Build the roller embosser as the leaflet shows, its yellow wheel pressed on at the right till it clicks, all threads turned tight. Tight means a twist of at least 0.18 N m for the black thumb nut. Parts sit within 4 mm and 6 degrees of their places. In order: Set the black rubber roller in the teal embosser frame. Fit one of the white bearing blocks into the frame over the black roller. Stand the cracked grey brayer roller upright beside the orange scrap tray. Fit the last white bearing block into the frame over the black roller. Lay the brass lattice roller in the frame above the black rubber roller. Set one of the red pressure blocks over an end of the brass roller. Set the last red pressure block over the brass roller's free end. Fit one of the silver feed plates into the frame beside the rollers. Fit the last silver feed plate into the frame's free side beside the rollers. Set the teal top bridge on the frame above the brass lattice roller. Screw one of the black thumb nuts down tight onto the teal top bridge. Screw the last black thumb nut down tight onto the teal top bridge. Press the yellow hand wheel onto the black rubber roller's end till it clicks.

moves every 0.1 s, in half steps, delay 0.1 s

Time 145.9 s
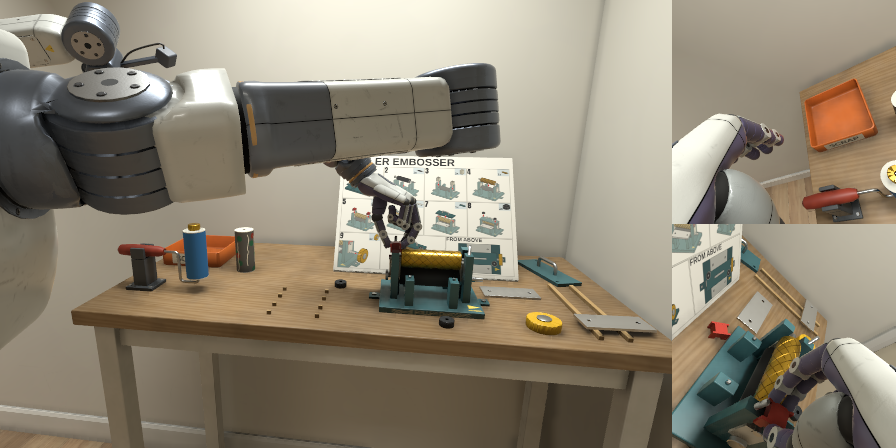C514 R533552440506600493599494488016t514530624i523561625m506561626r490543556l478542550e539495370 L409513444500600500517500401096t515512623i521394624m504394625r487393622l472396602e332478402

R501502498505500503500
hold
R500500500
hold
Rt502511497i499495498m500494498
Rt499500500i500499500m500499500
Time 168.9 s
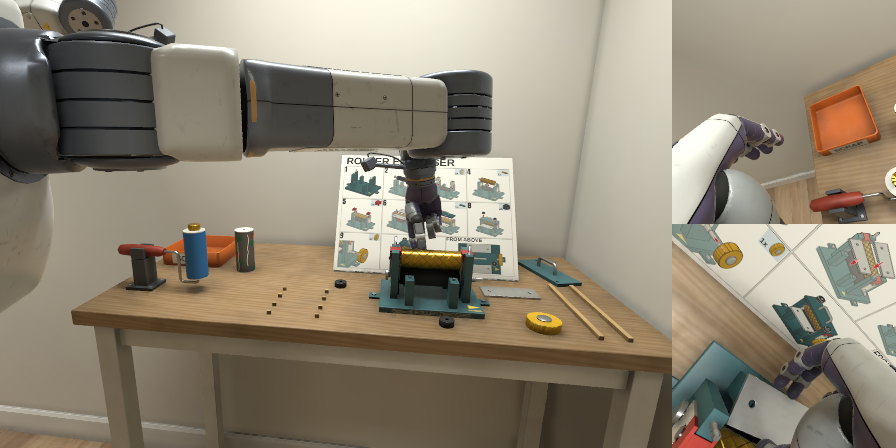C514 R547559451507584446516553584047t516517624i523579626m506577625r490543556l478542551e537495375 L409505444500600500517500401096t515512623i521394624m504394625r487393622l472396602e332470402

hold
Rt501492500
hold
Rt501491500
hold
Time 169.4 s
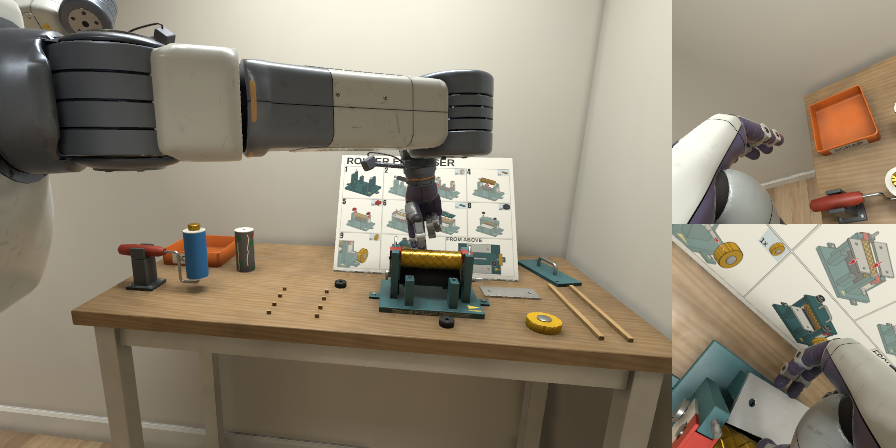C514 R547559451507584446516553584048t516516623i523579626m506578625r490543556l478542551e537495375 L409505444500600500517500401096t515512623i521394624m504394625r487393622l472396602e332470402

Rt501491501m500499500
hold
R502500501507500499500
R503492504514500499500
R503474504517500498500
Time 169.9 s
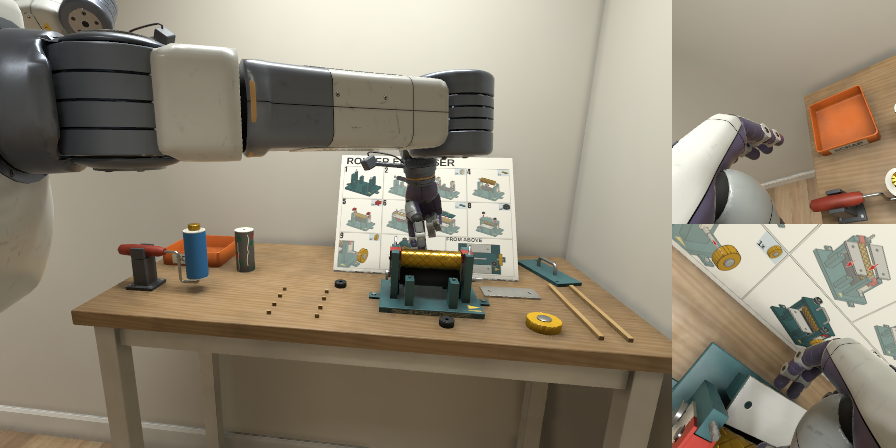C514 R548558451508586449516549586053t516511624i523579626m506577625r490543556l478542551e538495374 L409505444500600500517500401096t515512623i521394624m504394625r487393622l472396602e332470402

R501458503520500497500t501497500
R499456502517500498500t499504500m500501500r500498504l500500502
R499464502513500498500t499506500m500502500r500499504l501498505
R501478503507500499500t499506500r500497504l501497505
Rr500499505l501498504
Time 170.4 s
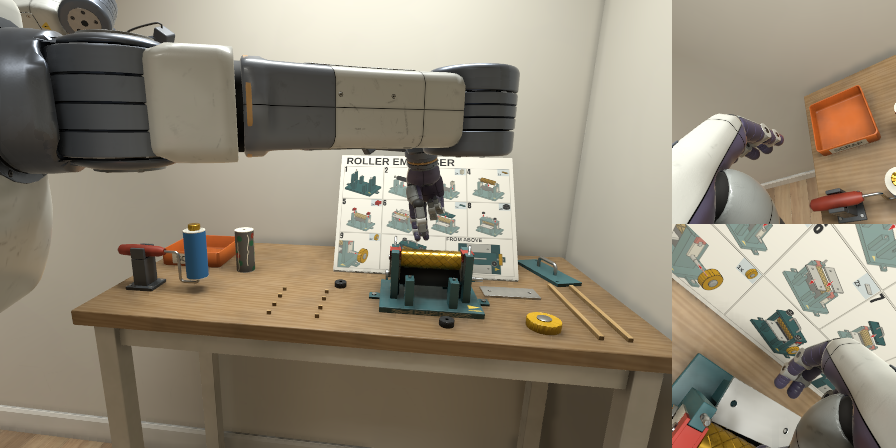C514 R548549452509591461517537591051t516513625i523579626m506579625r490541560l479540555e540494367 L409505444500600500517500401096t515512623i521394624m504394625r487393622l472396602e332470402

Rr500499505l500500503
Rm501500500r500501503l500500503
Rr500500502
R497502489495500504500t499490500i500510500m500510500
R490506472489502512500r500500501
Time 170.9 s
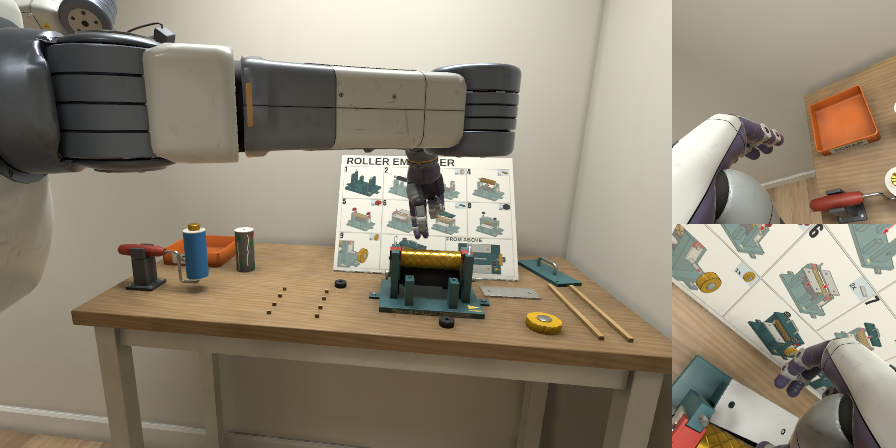C514 R548549452509592461517538591051t516514625i524580626m507579625r490540565l478539559e540494367 L409505444500600500517500401096t515512623i521394624m504394625r487393622l472396602e332470402

R487508457486502517500m500508500
R485510451484504521500
R488514459486502517500
R492520477492502511500
R496522491
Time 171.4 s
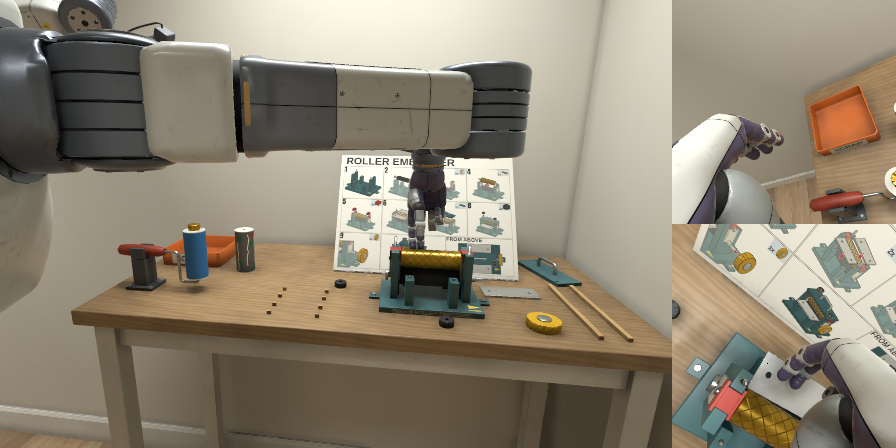C514 R544553441494586450512551586070t515504624i524589626m506589625r490540566l478539559e541494363 L409505444500600500517500401096t515512623i521394624m504394625r487393622l472396602e332470402

R499520497497500501500
R500514500
R500506504
R499506506
R501506507i501503500
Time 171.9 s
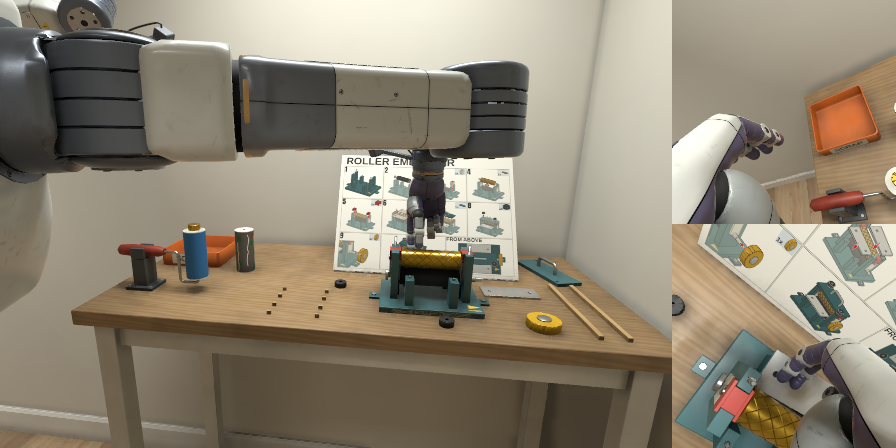C514 R543555442494586449512551585068t515504624i523586626m506588625r490540566l478539559e541494364 L409505444500600500517500401096t515512623i521394624m504394625r487393622l472396602e332470402

R501504507i501505500
R502504508i501506499m500502500
R502496508i501508499
R500484509i501509499
R500472513i501507499
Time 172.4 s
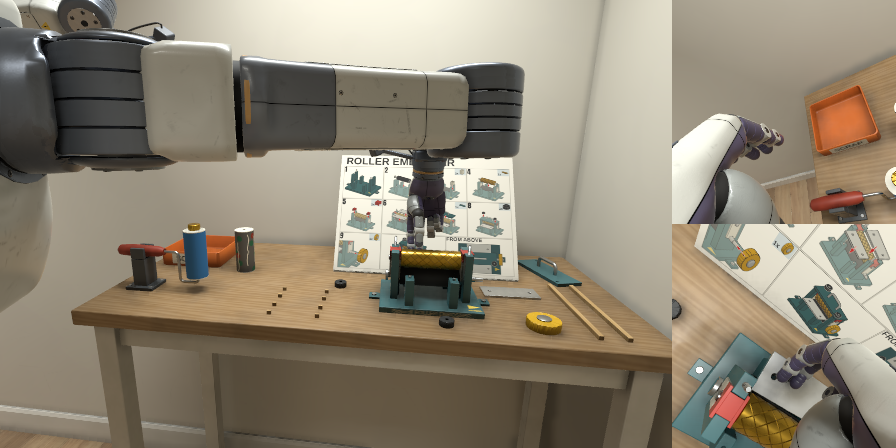C514 R544555443494586449511551585071t515504624i524590625m506590625r490540566l478539559e541495365 L409505444500600500517500401096t515512623i521394624m504394625r487393622l472396602e332470402

R501462519i500499500
R502468517i499497501
R501484510
Ri500498500
Ri500499500
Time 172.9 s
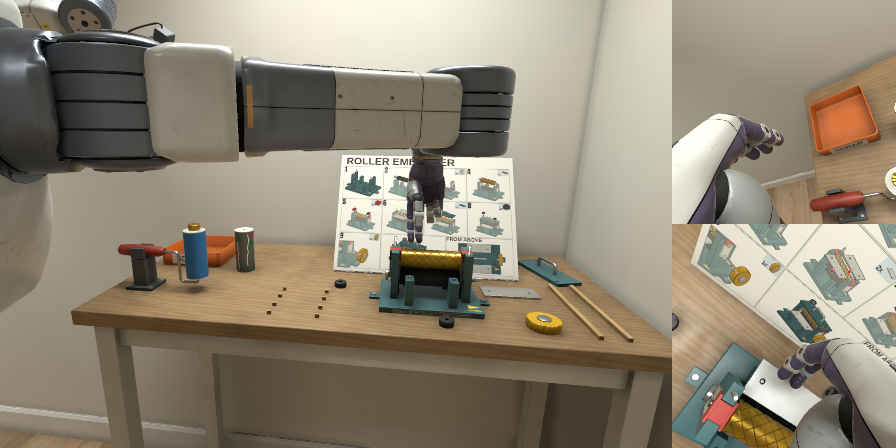C514 R544548446494586449511552585071t515504624i524589625m506590625r490540566l478539559e540494369 L409505444500600500517500401096t515512623i521394624m504394625r487393622l472396602e333470402

R500500500
hold
Rt500498500i499502500m499494499
Rt500493500i496508500m498475490
Rt501488499i494513499m499461472
Rt501487499i494512499m501464459
Rt500491498i495508498m502481467
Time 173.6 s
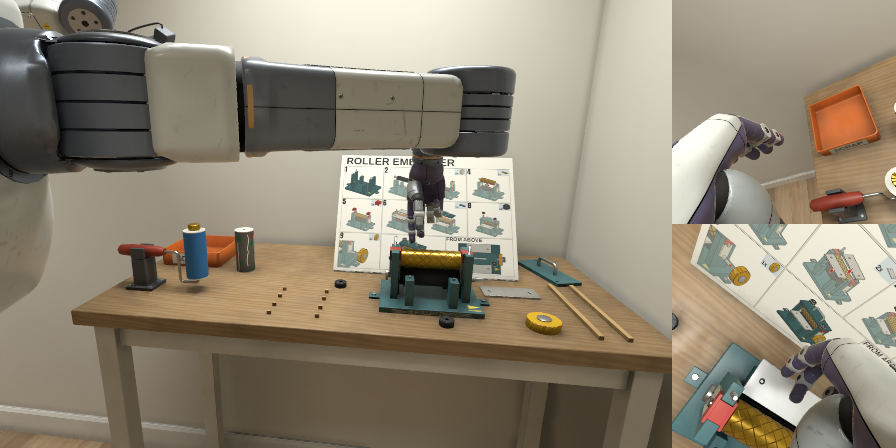C514 R544548446494586449511552585068t515495624i519601625m504555605r490540566l478539559e540494369 L409505444500600500517500401096t515512623i521394624m504394625r487393622l472396602e332470402

hold
Rt500499500i499501500m500498493
Rm500499494
Rm500500495
R504500500502500501500t500509501i500495501
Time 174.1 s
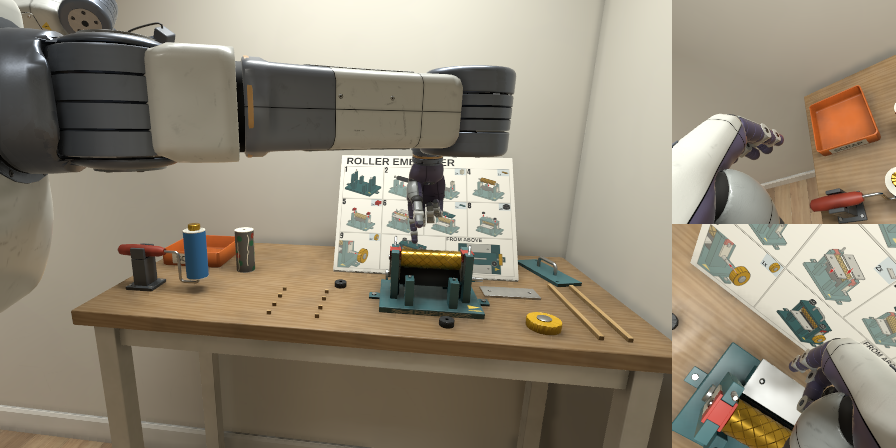C514 R544548446494586449511552585072t515488623i515606624m506543577r490540566l478539559e540494369 L409505444500600500517500401096t515512623i521394624m504394625r487393622l472396602e332470402

R523496499507500499500t500514501i500488501
R547490498514500499500t500514501i500488501
R573486496522500498500i500491498
R589488496529498497500i500491489
R599502494531498497500t500500497i500489484
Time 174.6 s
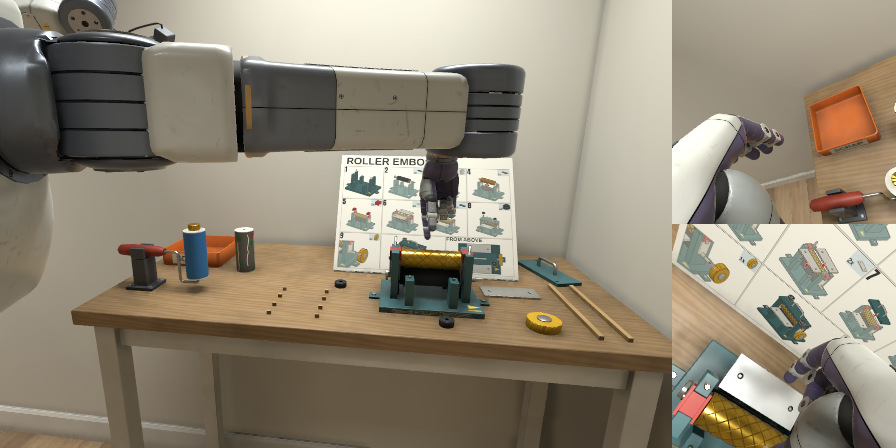C514 R555546446495591459512541590047t515504625i515589625m506544574r490540566l478539559e541494363 L409505444500600500517500401096t515512623i521394624m504394625r487393622l472396602e332470402

R599520494531498497500t500505493i500497492
R591540495530500496500t500510485i500498494
R586556496527500496500t501509493i500499500
R580568495524498497500t500505502i501492496m500500498r500500498l501500499
R574574497522498496500t499498500i500500498m501500500r500500501l501500500
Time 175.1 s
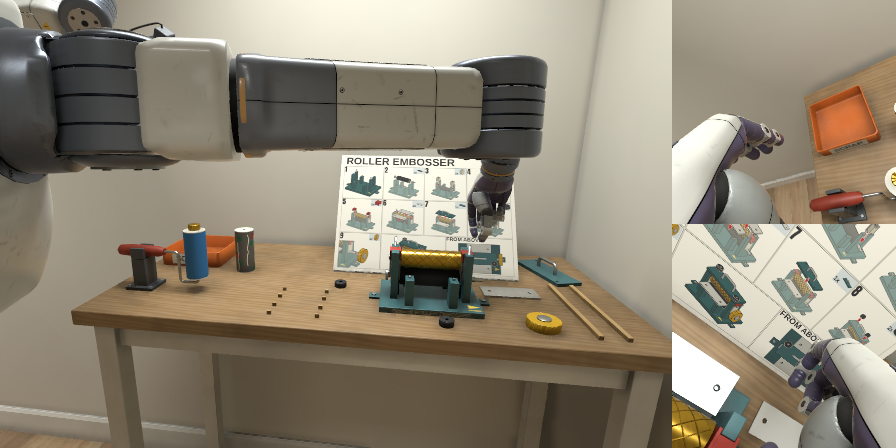C514 R577553446497598482511518598034t516513613i515580611m506544574r490540566l478539559e543494358 L409505444500600500517500401096t515512623i521394624m504394625r487393622l472396602e332470402

R567576498522500496500t499500495i500501500m500500501r500500501
R556576498520500497500t500504496i500498501m500500499r500500499l500500499
R538566498513500498500t500500496i500501500m500500501r501500500l500500501
R517550498t500501500i500498498m500500499r500500499l500500501
R504528500t500505499i501495497m500500497r500500498l500500498
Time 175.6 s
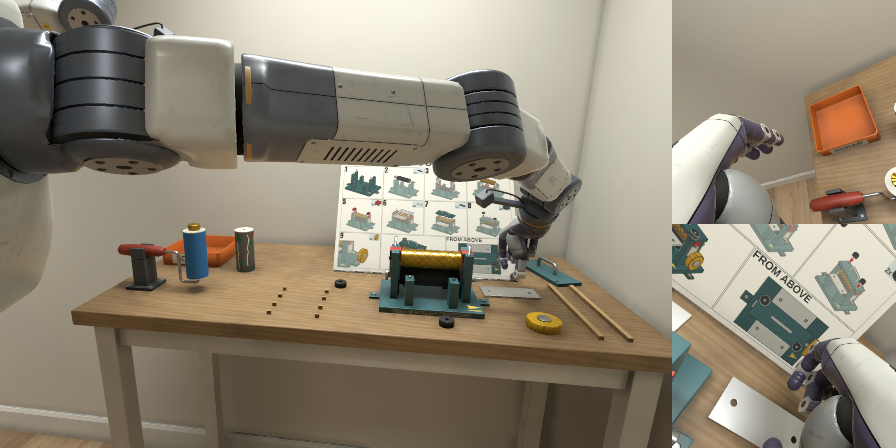C514 R594573446500600499511501599030t515515611i516577610m506544574r491540565l479539559e540500367 L409505444500600500517500401096t515512623i521394624m504394625r487393622l472396602e332470402

Rt500499499i500501500m500500501r499500501l500499500
Rt500497497i499504501m500500502l500500501
hold
hold
R499512502500502500500i500501500
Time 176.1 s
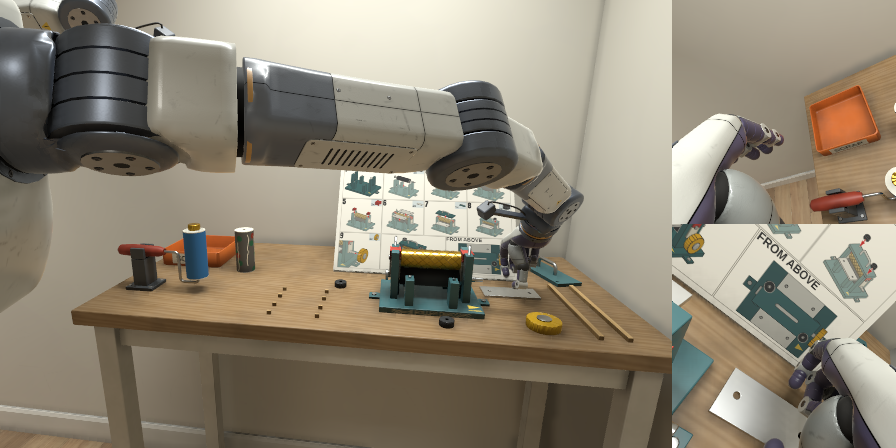C514 R594576446500600499511501599032t515514609i515579609m506544574r490540566l479539560e540501368 L409505444500600500517500401096t515512623i521394624m504394625r487393622l472396602e332470402

R499524502
R500528500
R502524501502502501500
R502520501
R500516500
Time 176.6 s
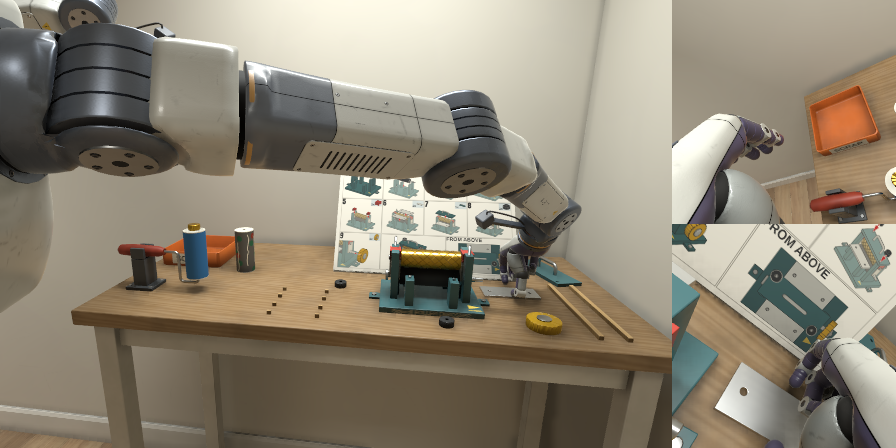C514 R594581446500600500512500599033t515514609i515580609m506544574r490540566l479539560e538504371 L409505444500600500517500401096t515512623i521394624m504394625r487393622l472396602e332470402

hold
hold
R500504500
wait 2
Rt501505498i501495498
hold
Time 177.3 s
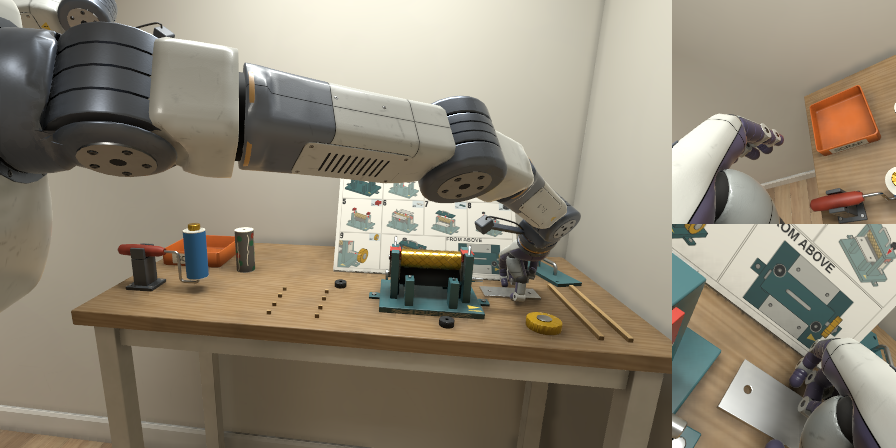C514 R594582446500600500513500599032t515515608i516579609m506544574r490540566l479539560e538505371 L409505444500600500517500401096t515512623i521394624m504394625r487393622l472396602e332470402

R500504500
Rt500501500i500499500
Rt500503500i500497500m500500498r500500498l500500498
Rt500504499i500496499m500500497r500500497l501500497
Ri501495499m500500497
Rm500500497r500500497l501501497
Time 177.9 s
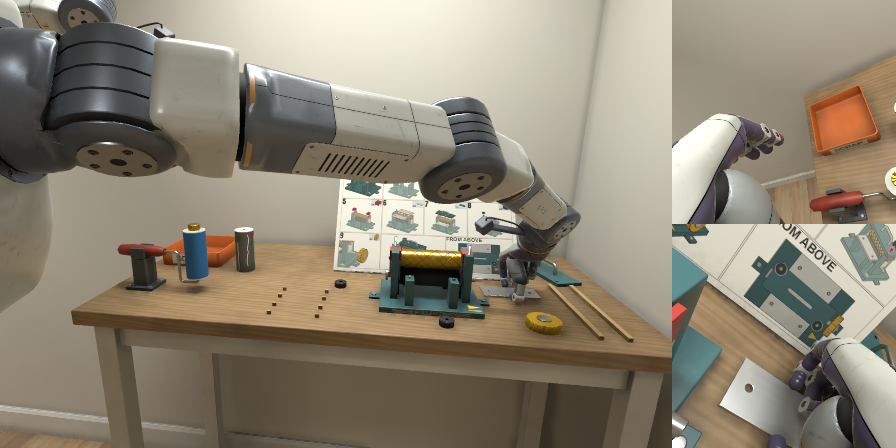C514 R594582446500600500513500599027t516518607i516576607m506544572r490540564l479539558e538505371 L409505444500600500517500401096t515512623i521394624m504394625r487393622l472396602e332470402

Rm500500497r500500497
Rt500504499m500500497l500500498
Rm500500497r500500497l500500498
hold
R500498500m500500497r500501498l500501498
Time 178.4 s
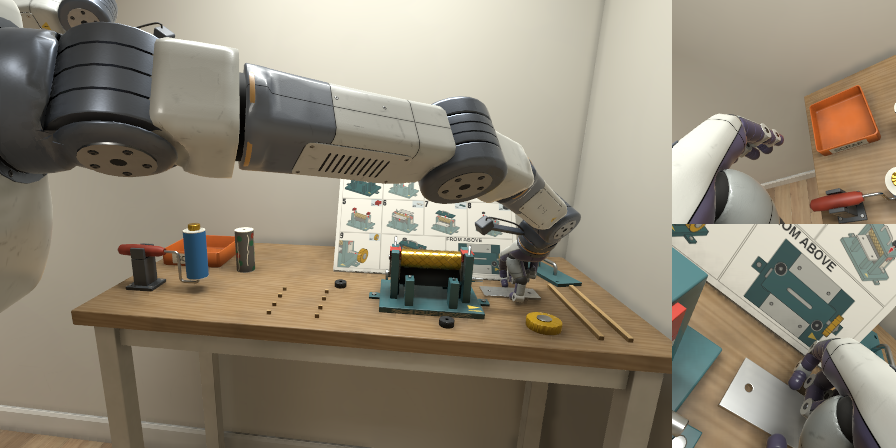C514 R594582446500600500513500599027t516518607i516576608m506544567r490540560l479540554e538505371 L409505444500600500517500401096t515512623i521394624m504394625r487393622l472396602e332470402

R499496502
R500490500
R500486500m500501499r500501499
R501482498
R500482500
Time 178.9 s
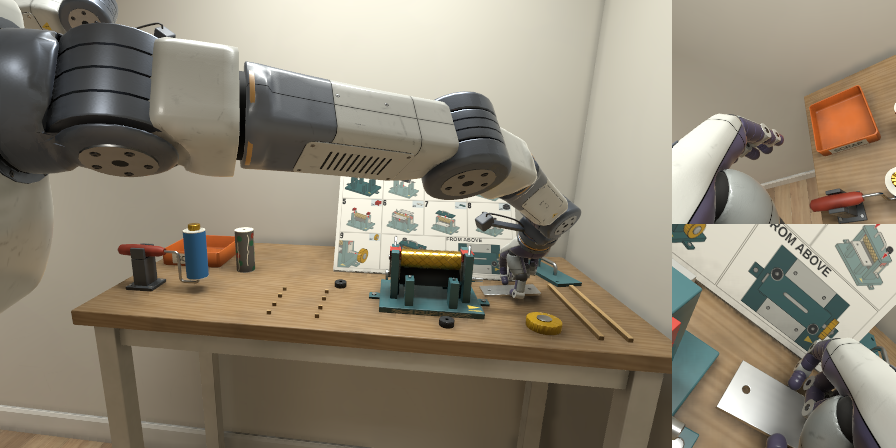C514 R594580446500600500513500599027t516518607i517576608m506545564r490542558l478541553e539503369 L409505444500600500517500401096t515512623i521394624m504394625r487393622l472396602e332470402

R500480500
R500482500
hold
R499496502
hold
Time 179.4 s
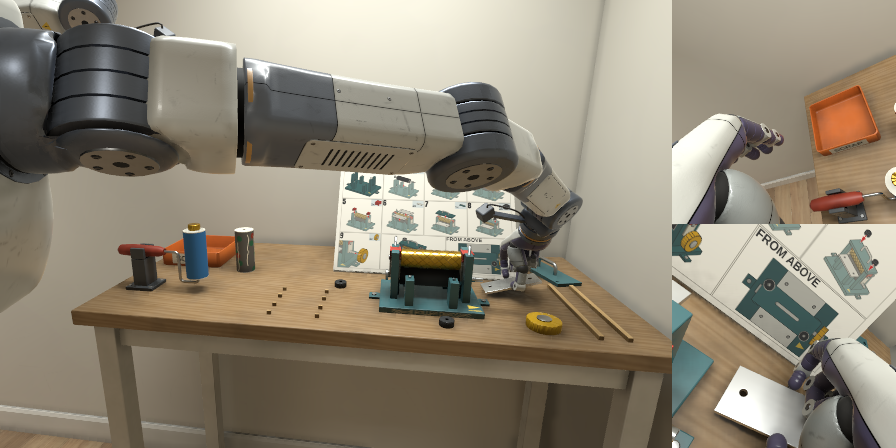C514 R594577446500600500513500599027t516518607i517576608m506545564r490542558l478541553e540501368 L409505444500600500517500401096t515512623i521394624m504394625r487393622l472396602e332470402

R500500500
hold
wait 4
Re499510493
hold
hold
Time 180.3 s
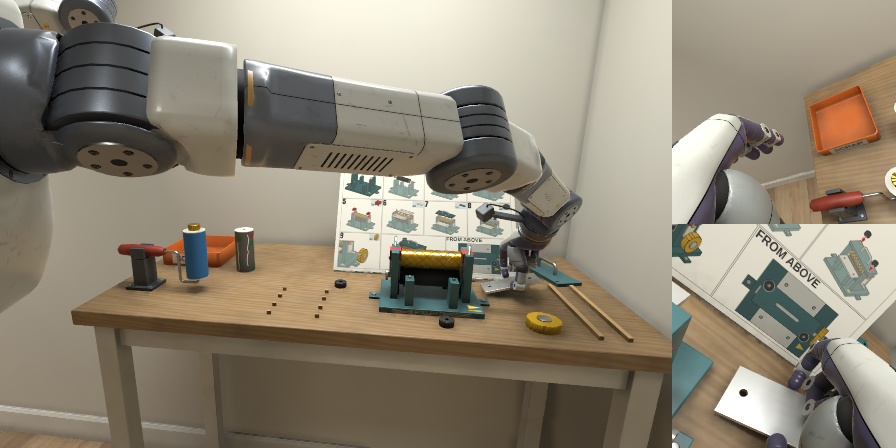C514 R594577446500600500512500599027t516518607i517576608m506545564r490542558l478541553e540503367 L409505444500600500517500401096t515512623i521394624m504394625r487393622l472396602e332470402

Re500510496
hold
Re499510493
hold
Re499514493
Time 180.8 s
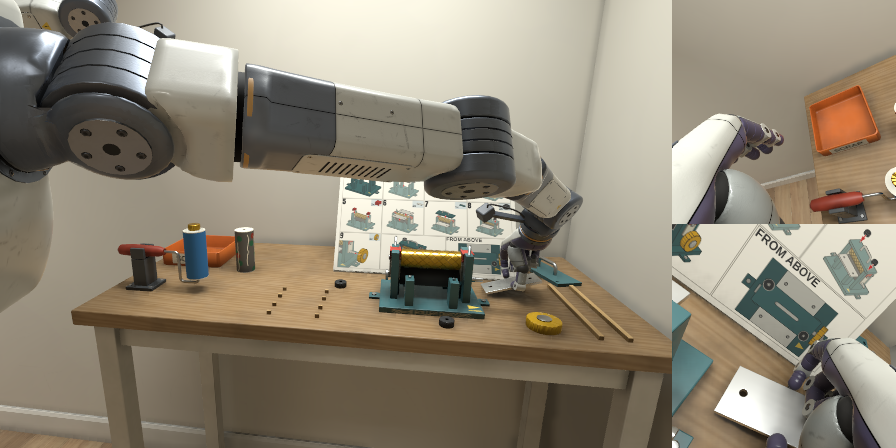C514 R594577446500600500513500599027t516518607i517576608m506545564r490542558l478541553e540505366 L409505444500600500517500401096t515512623i521394624m504394625r487393622l472396602e332470402

hold
Re500516496
hold
Re498516495
hold
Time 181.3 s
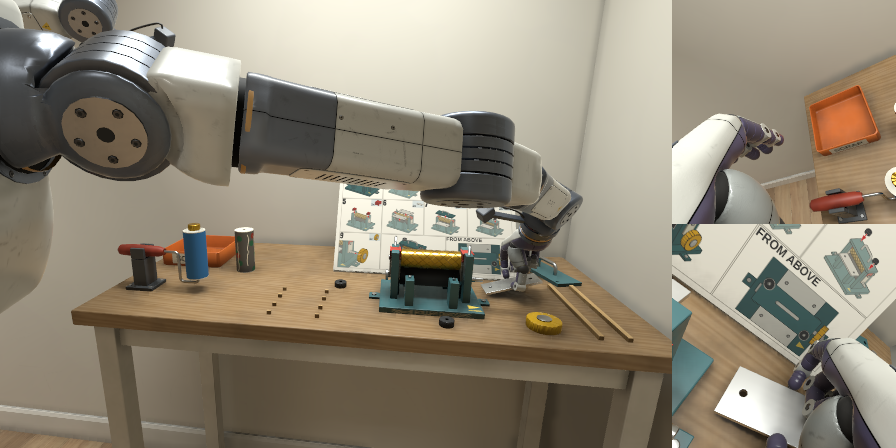C514 R594577446500600500512500599027t516518607i517576608m506545564r490542558l478541553e540507365 L409505444500600500517500401096t515512623i521394624m504394625r487393622l472396602e332470402

Re497520496
Re496524495
hold
Re495520497
Re493526501
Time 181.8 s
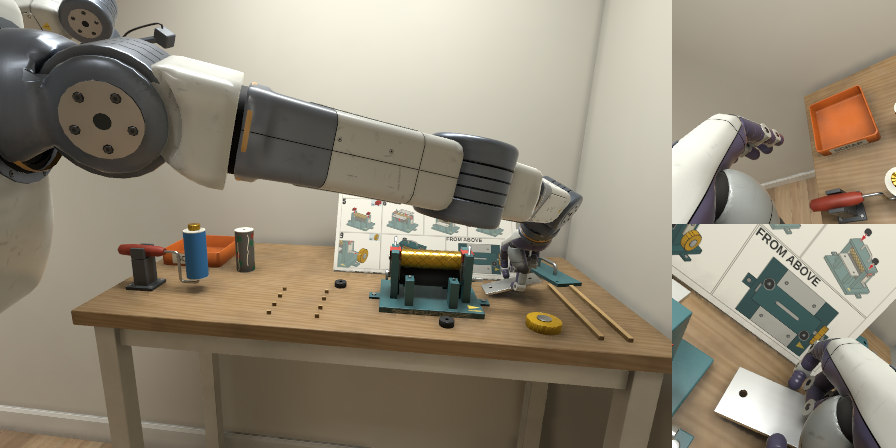C514 R594576446500600500512500599027t516518607i517576608m506545564r490542558l478541553e539513364 L409505444500600500517500401096t515512623i521394624m504394625r487393622l472396602e332470402

R500500500e492528502
Re492524502
Re491526504
Re489526508
R508498493498500495500
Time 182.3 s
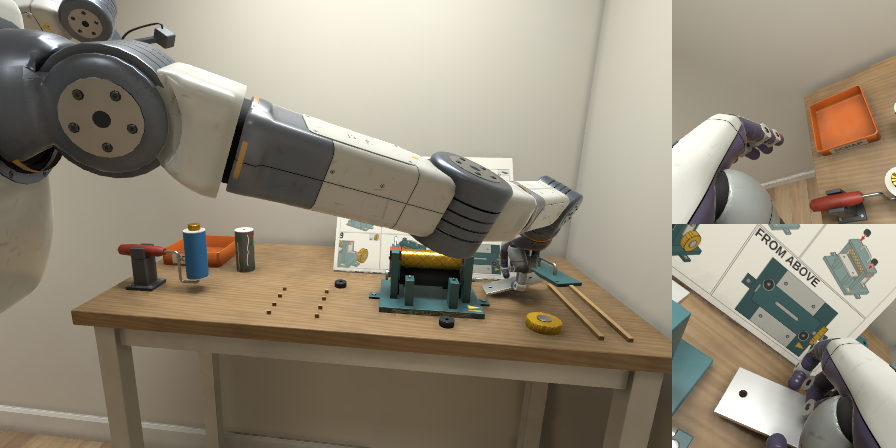C514 R594577446499600500512500599027t516518607i517576608m506545564r490542558l478541553e536520365 L409505444500600500517500401096t515512623i521394624m504394625r487393622l472396602e332470402

R525498479499500490500
R539496469499500486500
R544496465499500486500
R542496464499500486500
R540496460498500487500
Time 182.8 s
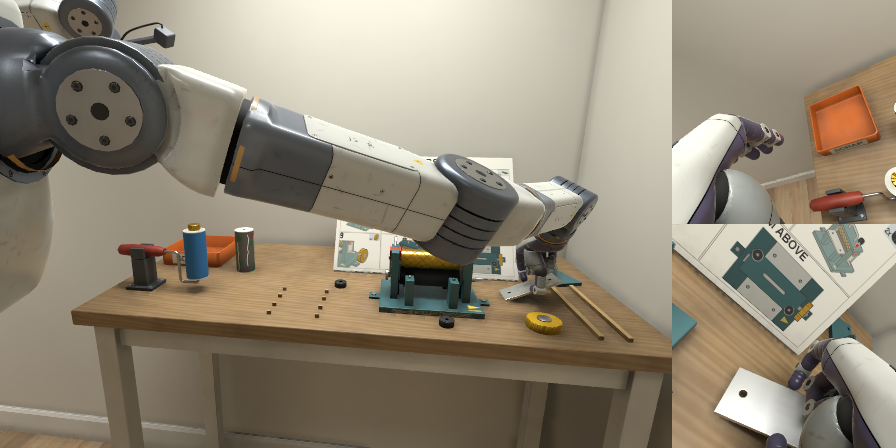C514 R604576439511599499513500599027t516518607i517576608m506545564r490542558l478541553e538519361 L409505444500600500517500401096t515512623i521394624m504394625r487393622l472396602e332470402

R537496456498500487500
R535496455499500490500
R532498454499500493500
R530500453499502493500
R526502452498500495500
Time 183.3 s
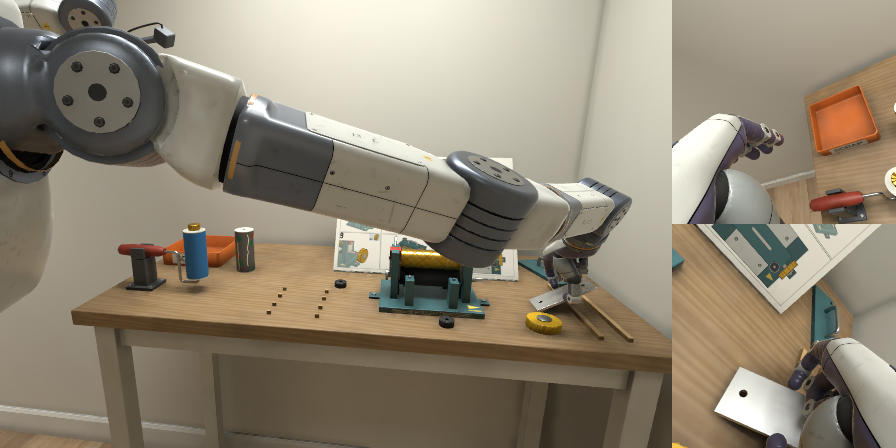C514 R612575428518598498513500599027t516518607i517576608m506545564r490542558l478541553e539518356 L409505444500600500517500401096t515512623i521394624m504394625r487393622l472396602e332470402

R521502452498500495500
R517504457
R514504457
R510506465
R509510471
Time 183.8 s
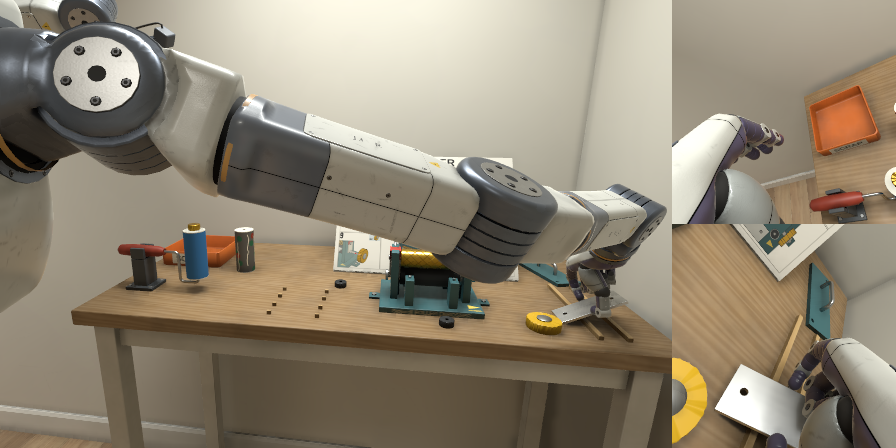C514 R617576416521598497513500599027t516518607i517576608m506545564r490542558l478541553e540520347 L409505444500600500517500401096t515512623i521394624m504394625r487393622l472396602e332470402

R506510480
R505510491
R504512497
R503512499
R503508499
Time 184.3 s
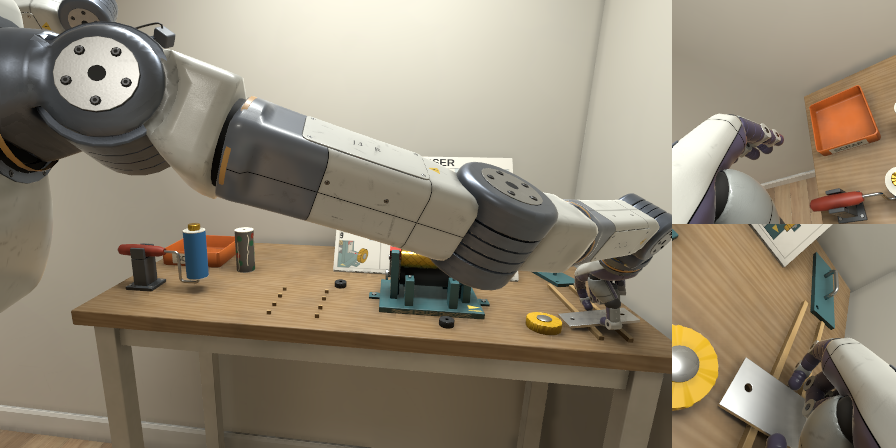C514 R619579413521598497513500599027t516518607i517576608m506545564r490542558l478541553e540521348 L409505444500600500517500401096t515512623i521394624m504394625r487393622l472396602e332470402

R501504498
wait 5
R500502500
hold
hold
R500504500t501502500i500496499
Rt500501500i500499500
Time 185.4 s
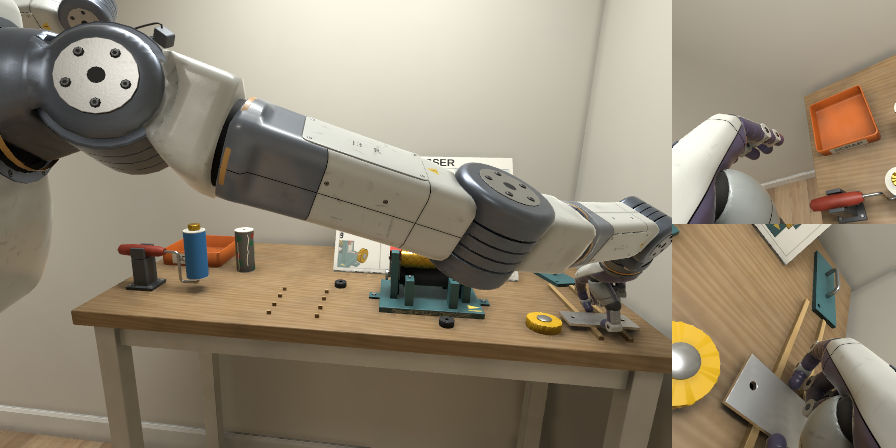C514 R619580413521598497513500599027t516518607i516576607m506545564r490542558l478541553e540521348 L409505444500600500517500401096t515512623i521394624m504394625r487393622l472396602e332470402

Rt499499500i500501500
Rt500497501i500504501
Rt499495503i499505504
R500502500t499496503
Rm500499503r500500502l500500502
Rm500499506l500500503
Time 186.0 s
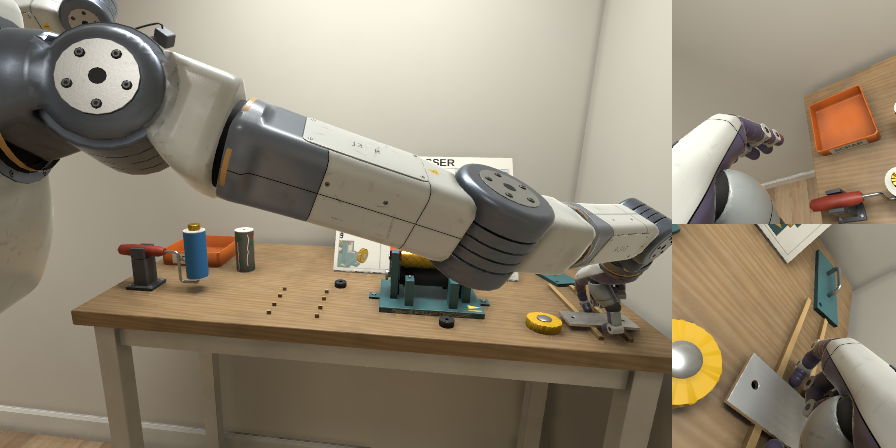C514 R619580413521598497513500599035t515513610i515581611m506545564r490542558l478541553e540521348 L409505444500600500517500401096t515512623i521394624m504394625r487393622l472396602e332470402

Rm500500506r500497504
Rm500500506r500498504l500500503
hold
Rm500500503r500500502
R500496500r500500502l500500501
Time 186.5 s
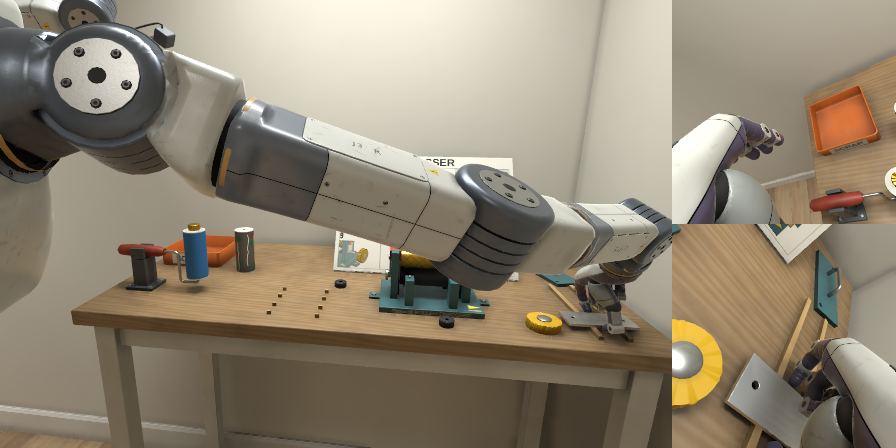C514 R619580413521598497513500599035t515513610i515581611m506544573r490539563l478541557e540521348 L409505444500600500517500401096t515512623i521394624m504394625r487393622l472396602e332470402

R500482500502500501500
R501464498r500501502l501498502
R504456497503498504500
R504458497503498504500l501499501
R502476501504500502500
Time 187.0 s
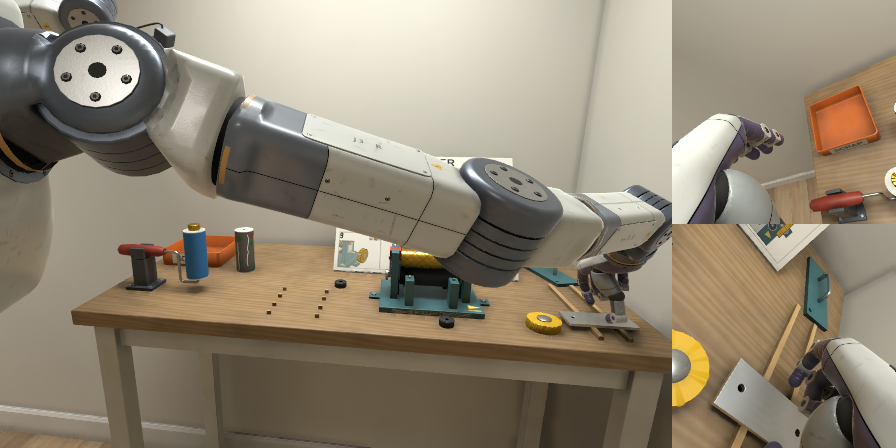C514 R619573412520598499512499599035t515513610i515581611m506544574r490540566l479539559e541518347 L409505444500600500517500401096t515512623i521394624m504394625r487393622l472396602e332470402

R500492500
hold
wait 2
Rt501499501i500501502m500500501
Rt501495507i501507508m499501513
Rt502487512i503517512m499511534
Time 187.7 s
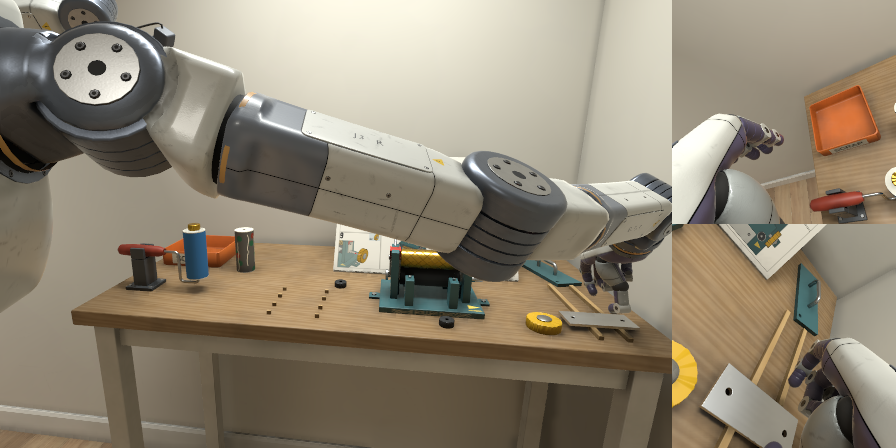C514 R619571412520598500512498599036t515512611i515582613m506544575r490540566l479539559e541518346 L409505444500600500517500401096t515512623i521394624m504394625r487393622l472396602e332470402

Rt499480511i505520509m499542546
Rt499483506i506512505m501555534
Rt501490501i502507500m501547514
Rt500495499i503502500m501526502
hold
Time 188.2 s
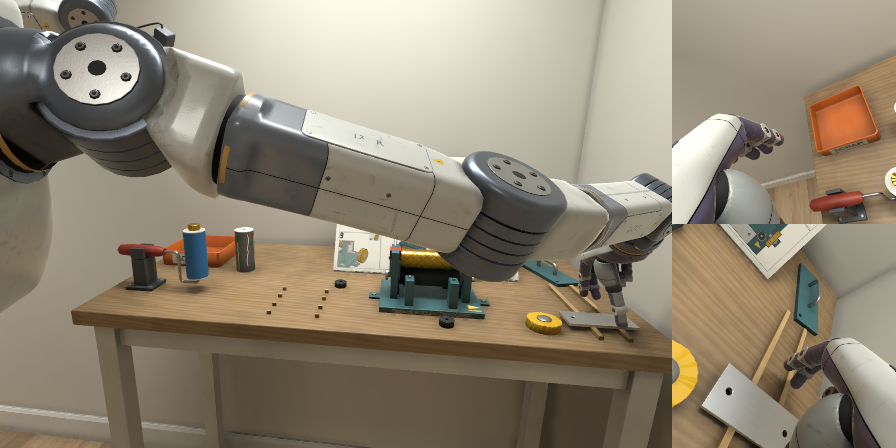C514 R619571412520598500512498599096t516490624i521604625m506600626r490540566l479539559e541518346 L409505444500600500517500401096t515512623i521394624m504394625r487393622l472396602e332470402

Rm500503500
hold
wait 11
R500492500t500511502i501494501m500494500
R500488500t500517502i501488501m500488500
R500496500t500515501m500489500
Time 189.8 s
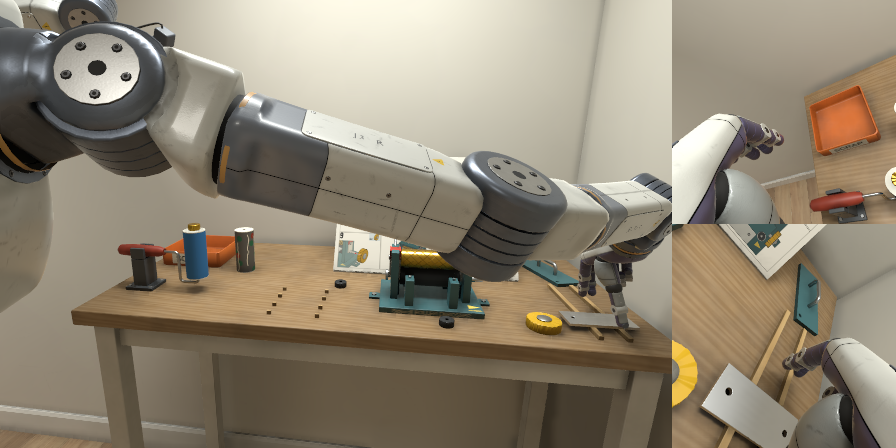C514 R619570412519598500512498599093t515494624i524600626m506602626r490540566l479539559e541518346 L409505444500600500517500401096t515512623i521394624m504394625r487393622l472396602e332470402

R500510500t500511500i500494499m500489500
Rt500510500i500493499m500488500
Rt500506500i500490500m500489500
R500502500t500504500i500491500m500495500
Ri500496500m500497500
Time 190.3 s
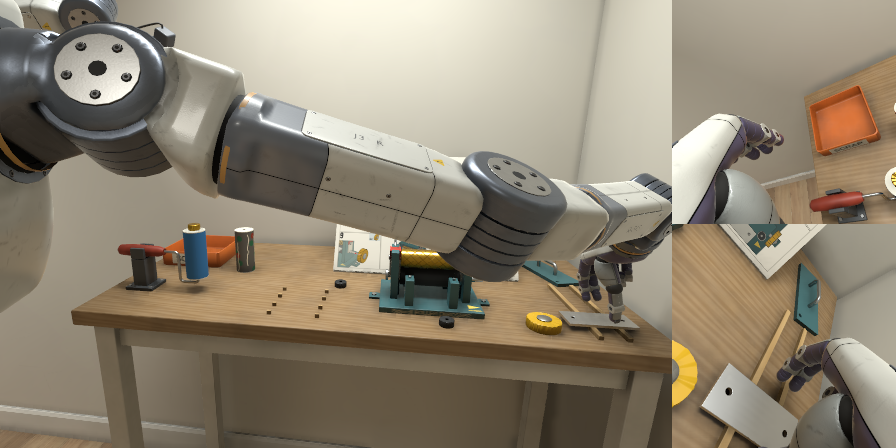C514 R619571413520598500512498599060t515511625i524586626m506585626r490540566l479539559e541518346 L409505444500600500517500401096t515512623i521394624m504394625r487393622l472396602e332470402

R500500500i500501500
R500508500i500499500
R500522500t500503499i500497499m500498499r500500499
R499530502t500499500i500500499m500499500r499500500
R501530503t499499500i500501500r499500500
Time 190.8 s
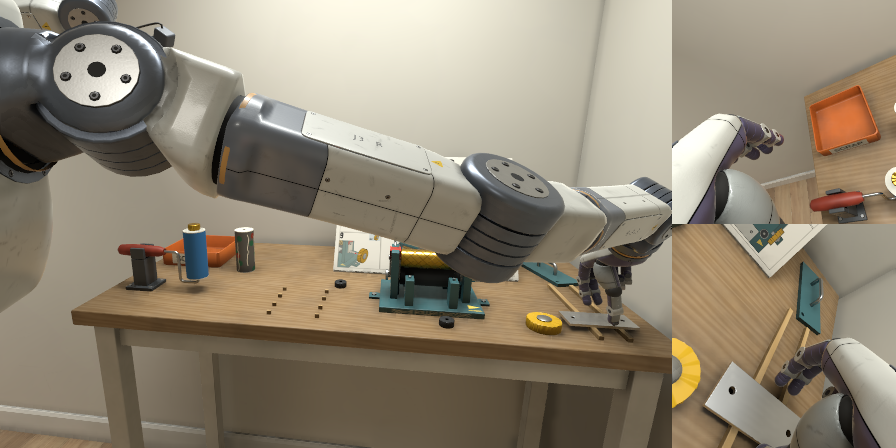C514 R619574412519598500512498599052t516514624i524580625m506581625r490540566l479539559e540519347 L409505444500600500517500401096t515512623i521394624m504394625r487393622l472396602e332470402

R502522501i500501500r500500501
R500510500r501500500
hold
hold
Rt501500500
